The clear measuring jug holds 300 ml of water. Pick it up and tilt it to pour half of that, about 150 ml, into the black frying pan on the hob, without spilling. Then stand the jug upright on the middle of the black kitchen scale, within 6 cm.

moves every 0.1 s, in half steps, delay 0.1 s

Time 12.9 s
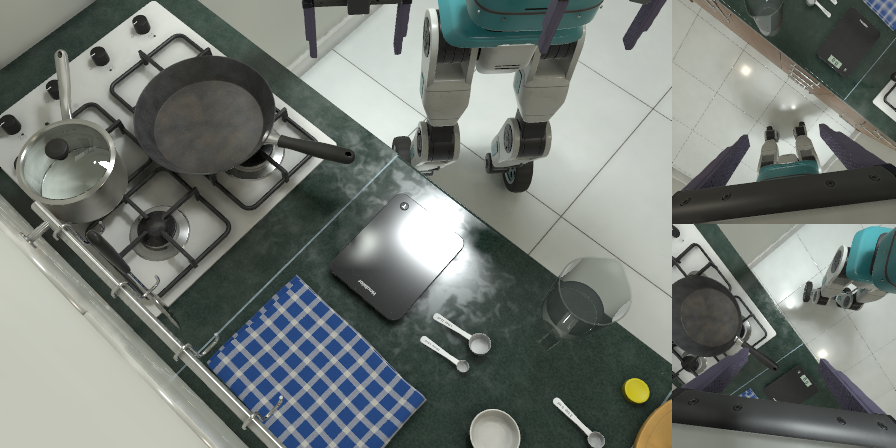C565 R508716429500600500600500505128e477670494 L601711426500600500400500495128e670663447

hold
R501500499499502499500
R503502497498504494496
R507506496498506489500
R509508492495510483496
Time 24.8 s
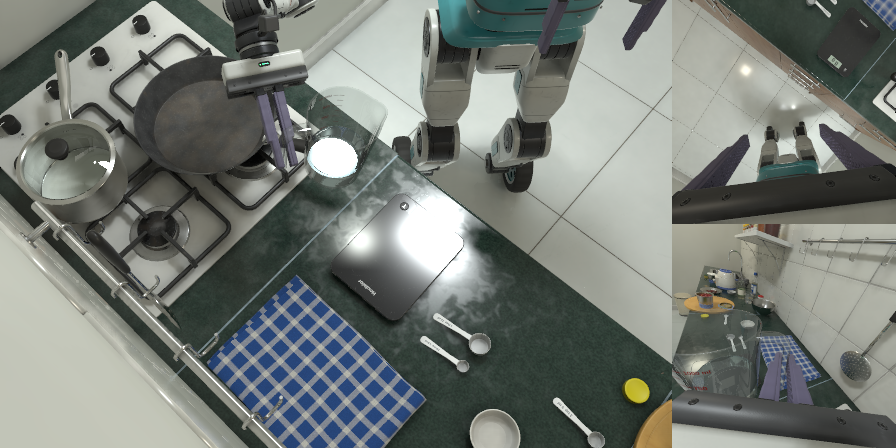C565 R478726380523540411405489471010e478749494 L601711426500600500400500495128e670664447

R402496555500512500500
R403494553500514503500
R403494556500514503500
R404494558499514501500
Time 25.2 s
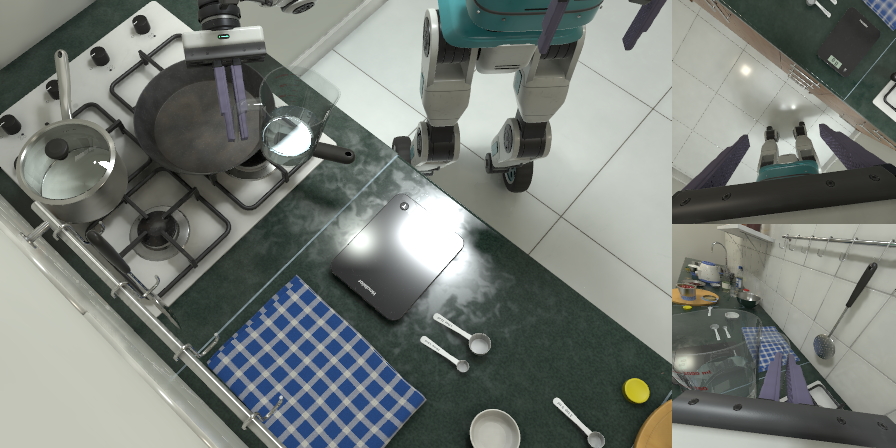C565 R455724394512540409403485481010e478751498 L601711426500600500400500495128e670664447

R403496556499514501500
R403494556499514501500
R404494558499514501500
R404494558499514501500
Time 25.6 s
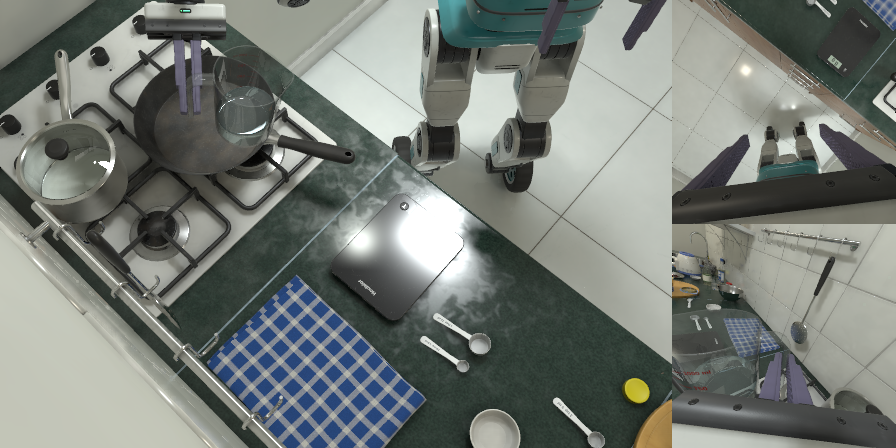C565 R437724405504539408402483489010e477749501 L601711426500600500400500495128e670664447

R403496556500514503500
R403494556500514503500
R406494556499514501500
R412496554498512504500
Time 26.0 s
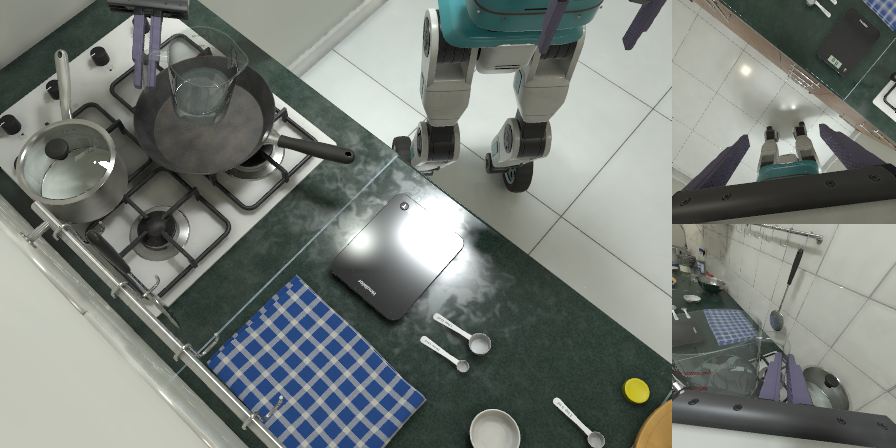C565 R416723417494539408402479498010e474744502 L601711426500600500400500495128e670664447

R420498549498512507500
R435500538499510511500
R454500527500506518500
R474502515501504526500
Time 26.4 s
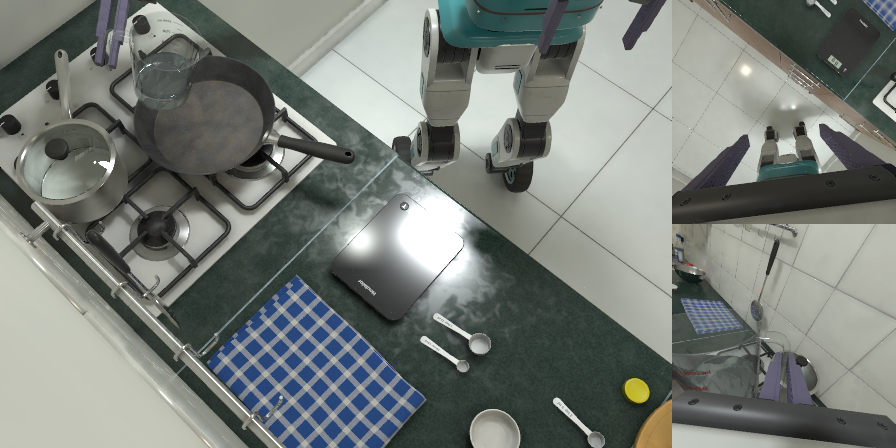C565 R400722427484537408404472505010e472738503 L601711426500600500400500495128e670664447

R490506506502502530500
R500508500501500531500
R506510500501500531500
R511514501501500528500
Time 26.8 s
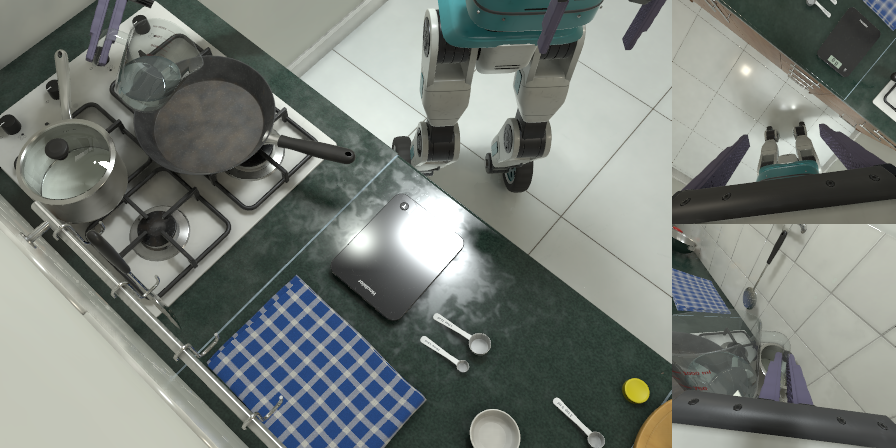C565 R396724429473533409415448507010e475746506 L601711426500600500400500495128e670664447

R516516500501498526500e528544499
R518516500500498524500e528542499
R517514498500498521500
R513510499502498514500
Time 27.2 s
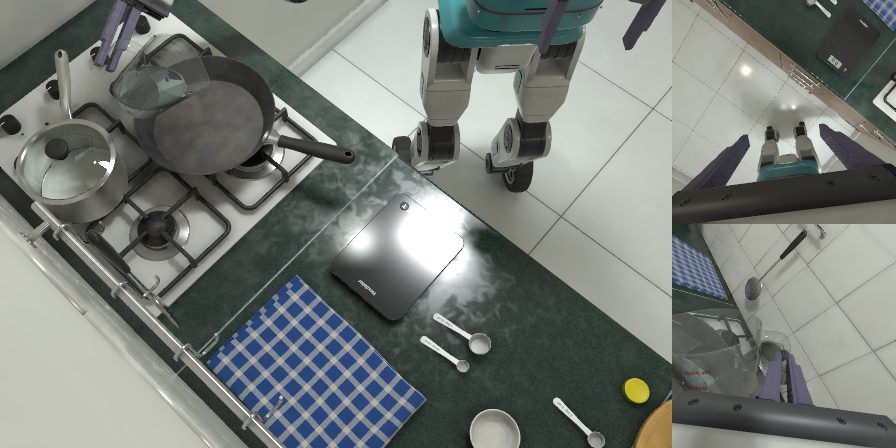C565 R399728429467527410428431506010e481755506 L601711426500600500400500495128e670663447

R508504501501498507500
R506502500500500503500
hold
hold
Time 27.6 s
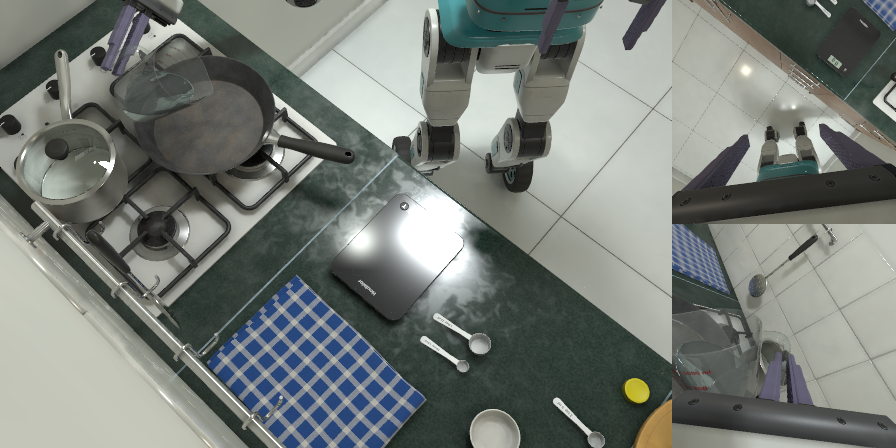C565 R401729428465526410433426505010e482757507 L601711426500600500400500495128e670663447

hold
hold
hold
hold
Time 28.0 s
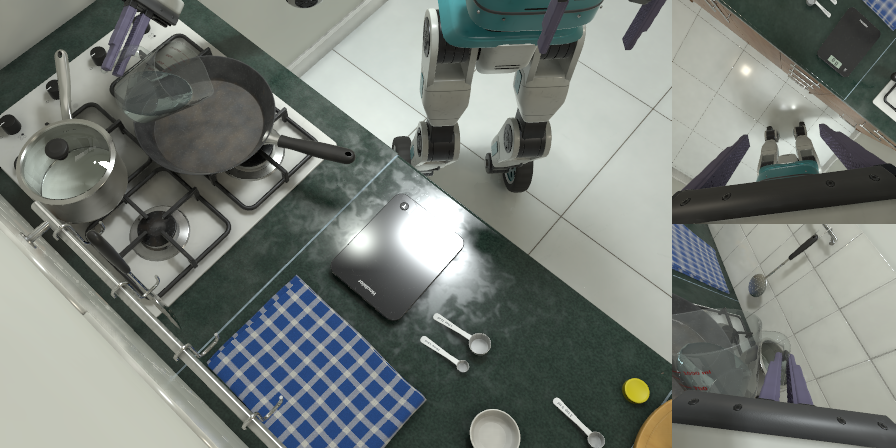C565 R401729428465526410432426505010e482757507 L601711426500600500400500495128e670663447

hold
R503498500500500503500
R506500500
R513504499501500507500
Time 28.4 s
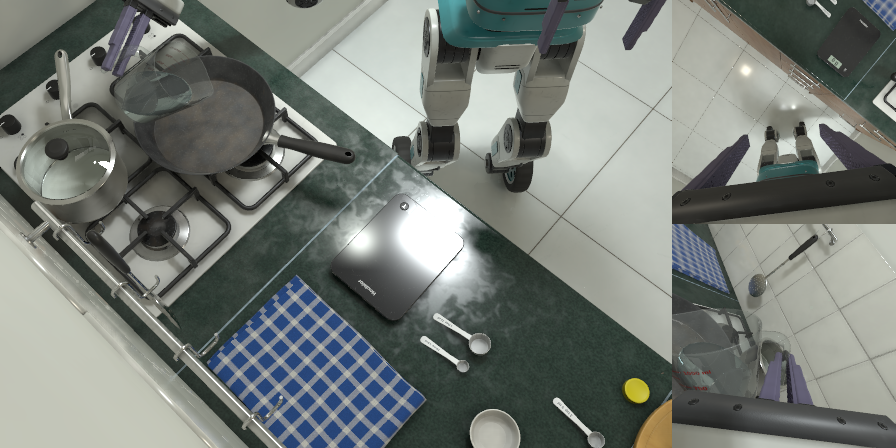C565 R401729428465525410433426505010e483757507 L601711426500600500400500495128e670663447

R518506500499500511500
R523508499501500513500
R523506499502500514500
R523504499502498514500
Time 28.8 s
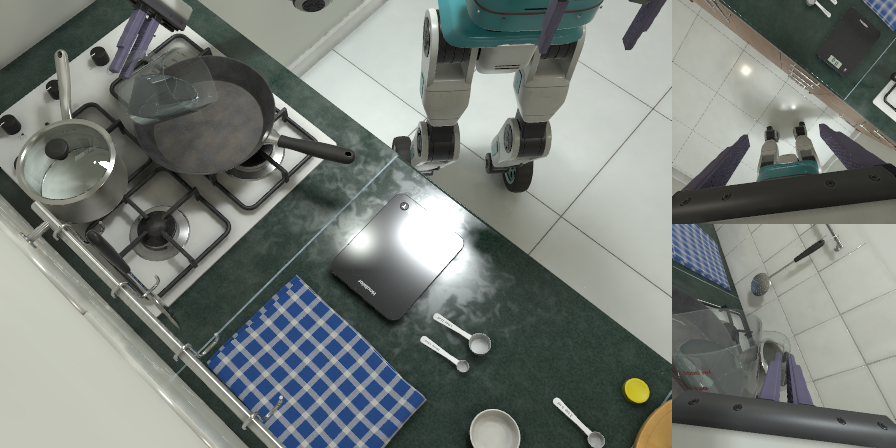C565 R405731428462522410441420505010e487763508 L601711426500600500400500495128e670663447

R521502500501498513500
R518500500499500511500
R517498498499500511500
R517498498501500510500
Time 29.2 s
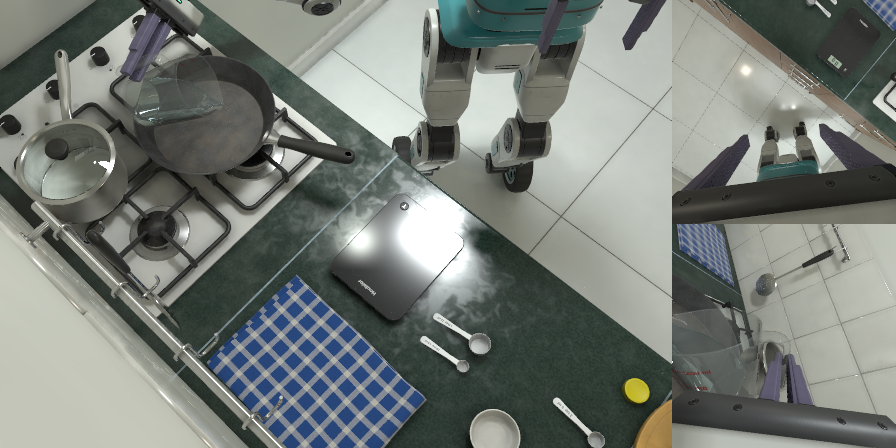C565 R408732428461520410448414504010e491766509 L601711426500600500400500495128e670663447

R516498500499498508500
R514498501499498508500
R511498501501500507500
R510498499501500504500
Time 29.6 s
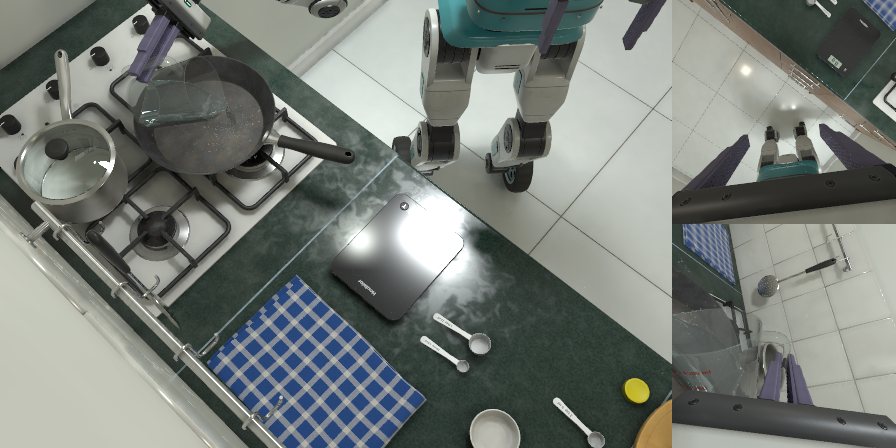C565 R412732428460516410455411504010e494768510 L601711426500600500400500495128e670663447

R507498499500500503500
hold
R503498500
R503498500500500503500
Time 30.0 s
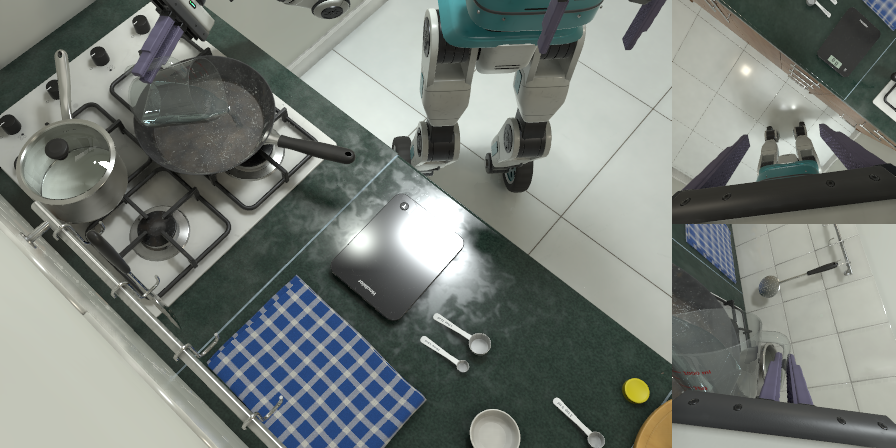C565 R413732427459516410458409503010e495769510 L601711426500600500400500495128e670663447

R503498500
R503498500
R503498500500500500500
hold
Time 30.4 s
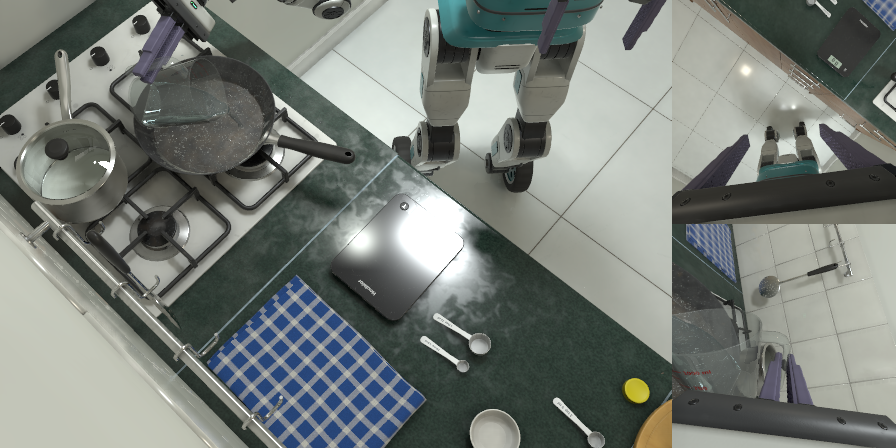C565 R414732427459515410459409503010e495770510 L601711426500600500400500495128e670663447

R503498500500500503500
hold
R504498502
hold
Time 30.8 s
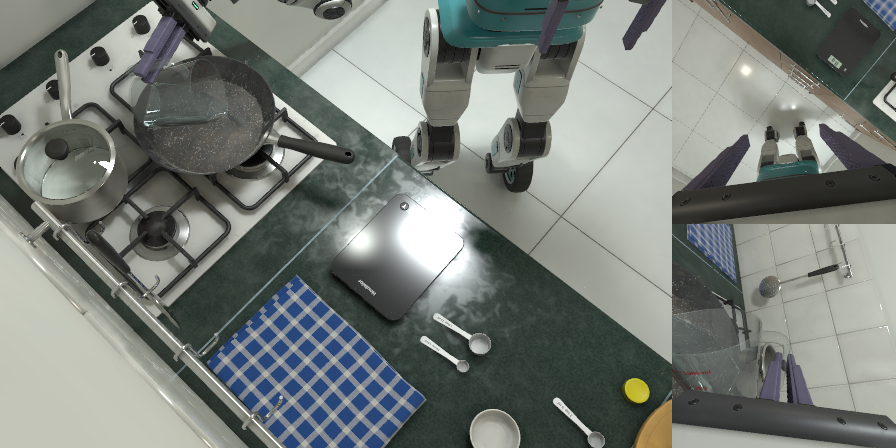C565 R414732427459515410461408503010e496770510 L601711426500600500400500495128e670663447

R501500501501500501500
R503498500
R503498500499500501500
R503498500499500501500
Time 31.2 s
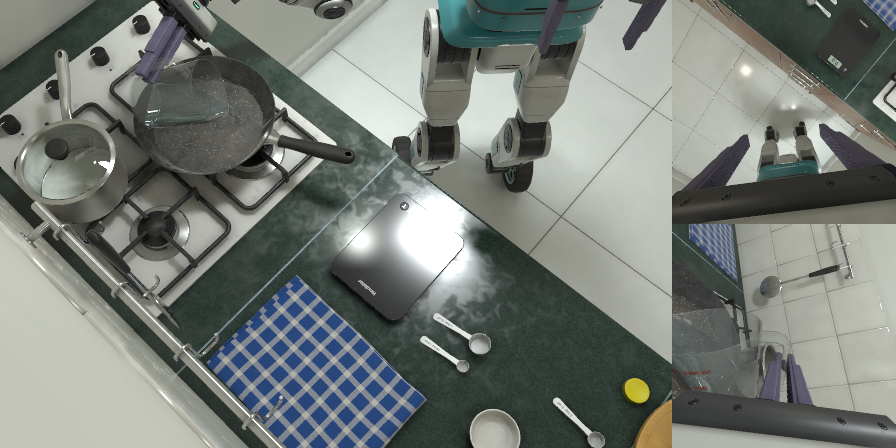C565 R414732427458515410461408503010e496770511 L601711426500600500400500495128e670663447

R503498500
R503498500501500501500
R503498500
R503498500
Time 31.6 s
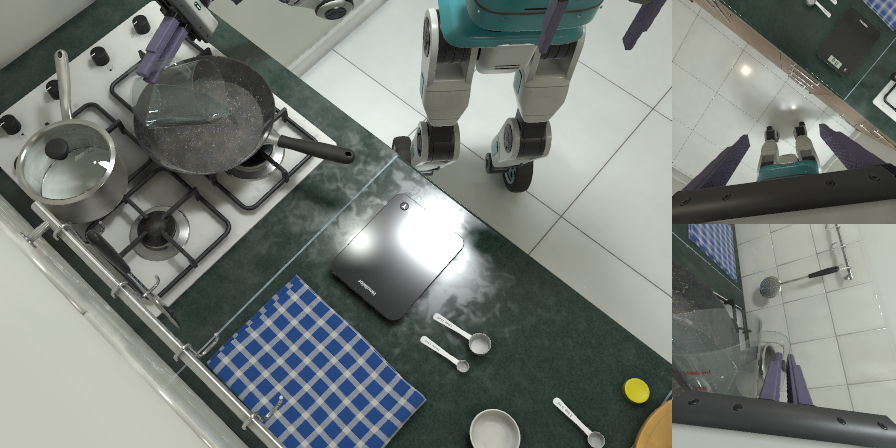C565 R415733427458514410462407503010e497771511 L601711426500600500400500495128e670663447

R503498500499500501500
R503500500500500503500
hold
R503498500
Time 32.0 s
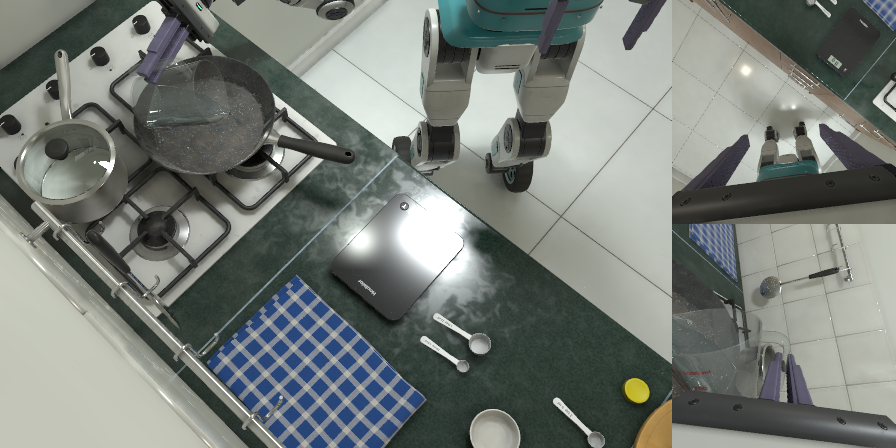C565 R415733427458514410464407503010e497771511 L601711426500600500400500495128e670663447

R503498500499500501500
R503500500
R503498500
R499496501501500499500
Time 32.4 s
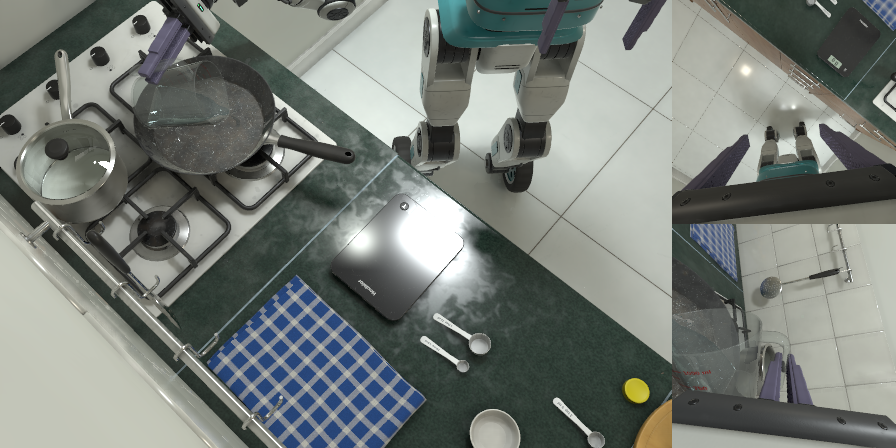C565 R416733427458513410464407503010e498772511 L601711426500600500400500495128e670663447

R493496501500500494500e492494491
R483494502499500487500
R473492503498500480500
R463490503499500474500
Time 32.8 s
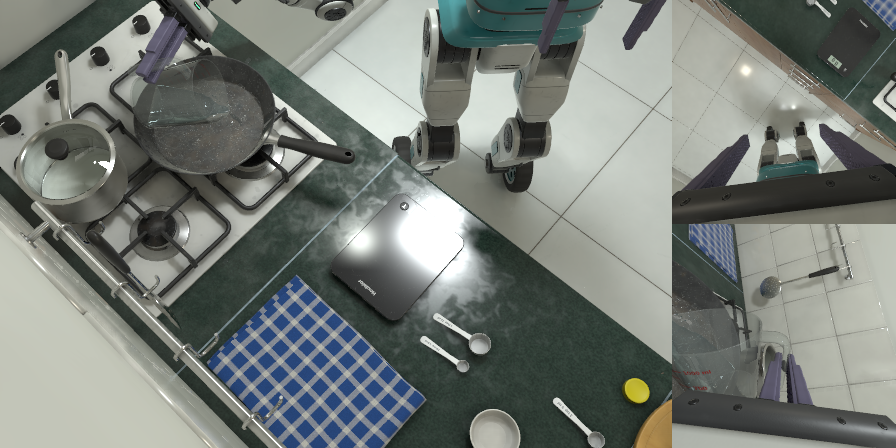C565 R413732428459516410458409503010e494768509 L601711426500600500400500495128e670663447

R456488504498502470500
R454486503496502469500
R457484503498502467500
R461482505498502467500
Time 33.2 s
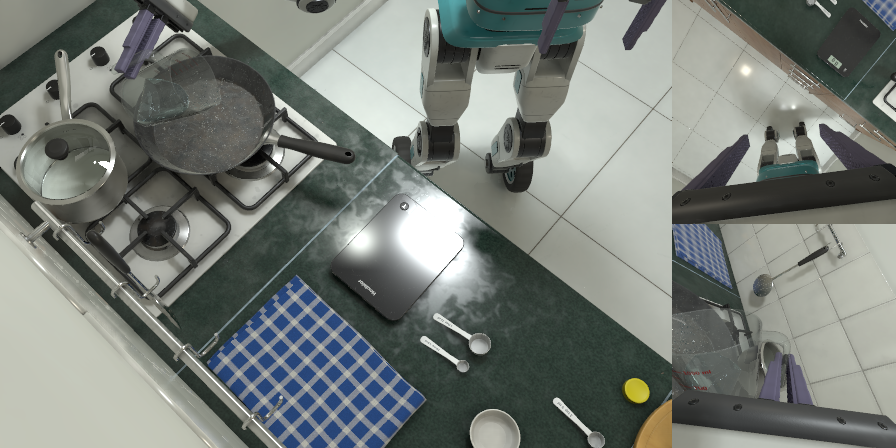C565 R404730428464523410438422505010e484758507 L601711426500600500400500495128e670663447

R469478504498502467500
R476476503498502470500
R481478503499500474500
R489484502498500483500
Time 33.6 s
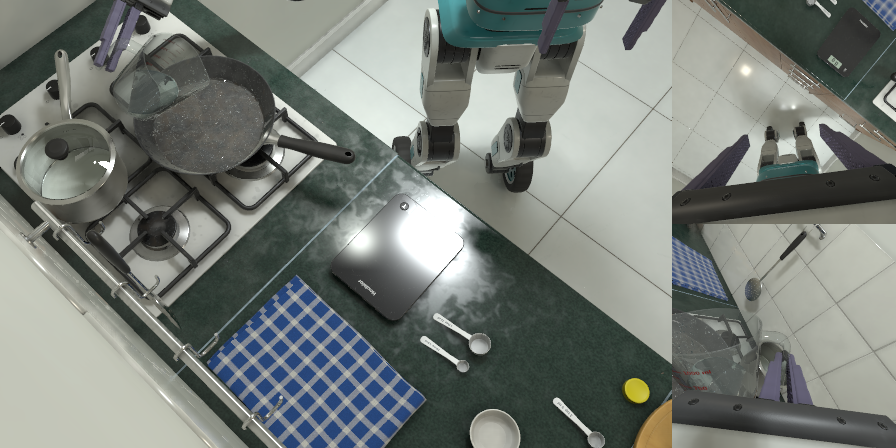C565 R398726429469529410423437506010e478750506 L601711426500600500400500495128e670663447

R493488501498502489500
hold
R499498501500500497500
R500500500
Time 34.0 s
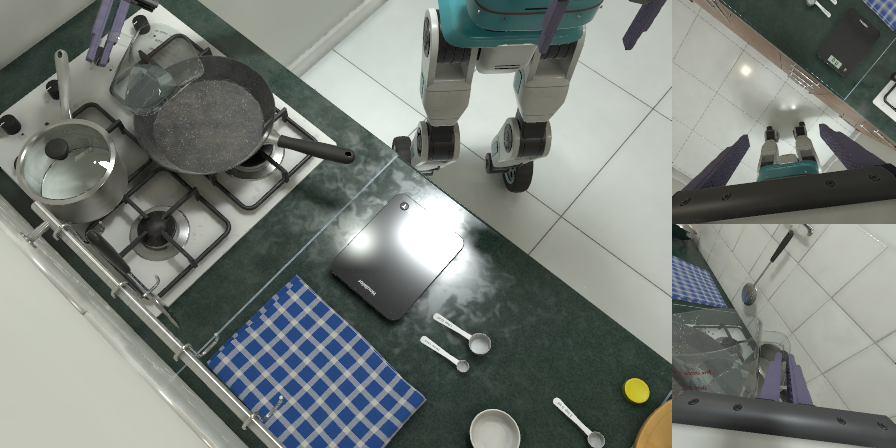C565 R396724429471531409417444507010e475746505 L601711426500600500400500495128e670663447

hold
hold
hold
hold
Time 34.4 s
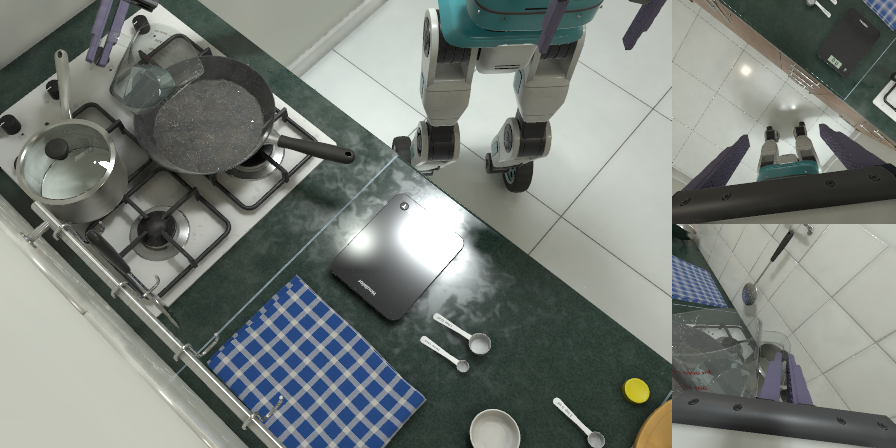C565 R396724429472531409417444507010e475745505 L601711426500600500400500495128e670663447

R500498500498500494500
R500496500498500489500
R501496501500500482500
R501496501500500476500
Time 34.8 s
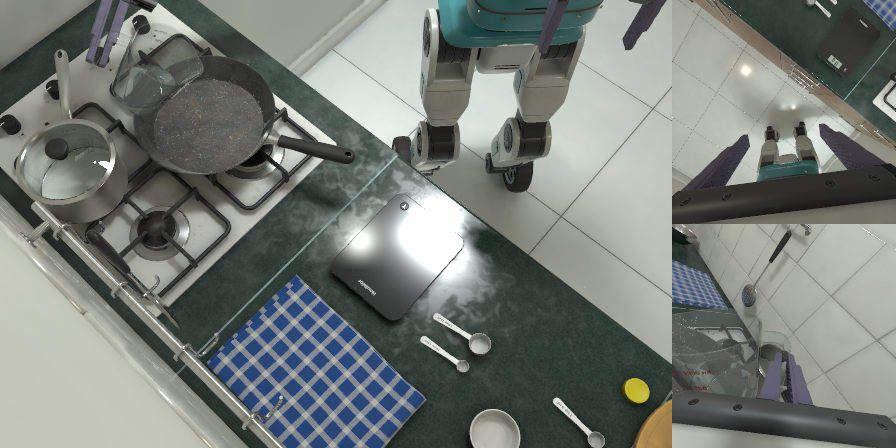C565 R395724429473532409415448507010e474744505 L601711426500600500400500495128e670663447

R500496500498500470500
R503494497496500466500
R515496490498498467500
R531500478500494473500
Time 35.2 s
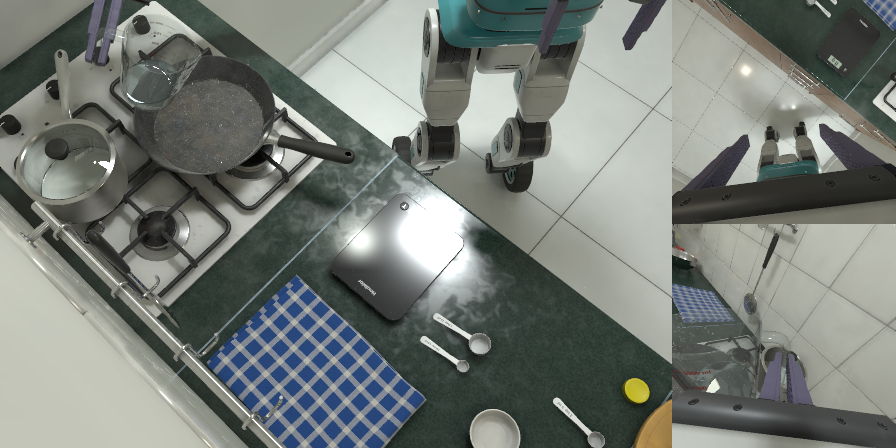C565 R396723429481535408406467507010e472738504 L601711426500600500400500495128e670663447

R551502461500490482500
R566502447501486489500
R577504440502482490500e508516482
R585504436502480493500
